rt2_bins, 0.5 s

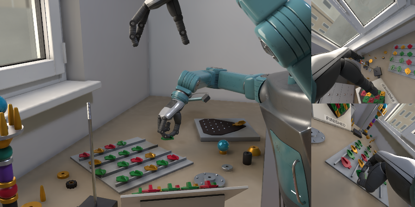R 515 -195 59, 5 9 -99, 81 57 9, 0, tips 18 36 106, 19 52 108, 7 44 68. L 561 87 415, 0 0 -100, -100 0 0, 96, tips 15 12 123, 21 -106 124, 4 -106 125. Base. Camera 618 846 464, -5 -96 -26, -100 6 -1

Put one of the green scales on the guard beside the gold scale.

0 60 77 142 128 132 175 255 128 128 128 128 128 128 128 128 125 128 128 128 128 128 128 0 128 128 128 128 128 128 128 128 128 128 128 128
